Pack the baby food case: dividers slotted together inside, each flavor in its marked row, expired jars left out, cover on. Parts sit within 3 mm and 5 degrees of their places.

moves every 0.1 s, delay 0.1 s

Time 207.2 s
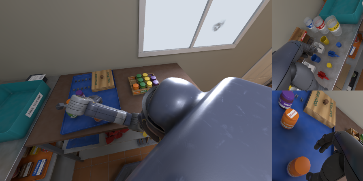C548 R429635332500600501491499600056t515511625i524582626m506582626r490540566l478539559e497628307 L362580211500600500590500456096t515512623i521394624m504394625r487393622l472396602e404574138 E444547

R500509498
R502503501
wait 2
R501499500
hold
R501503500
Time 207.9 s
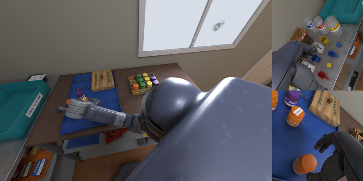C548 R428638330500600500490500599056t515511625i524582626m506582626r490540566l478539559e497629305 L362580211500600500590500456096t515512623i521394624m504394625r487393622l472396602e403574138 E444547

R501509500
R502513500
R502513500
R501512501
R501512500
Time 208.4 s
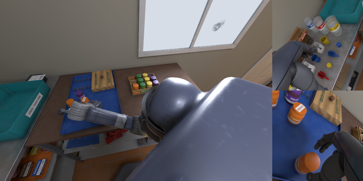C548 R428643330500600500490500599056t515511625i524582626m506582626r490540566l478539559e500630303 L362580211500600500590500456096t515512623i521394624m504394625r487393622l472396602e403574138 E444547

R501509500e504501500
hold
hold
hold
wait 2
R502500501
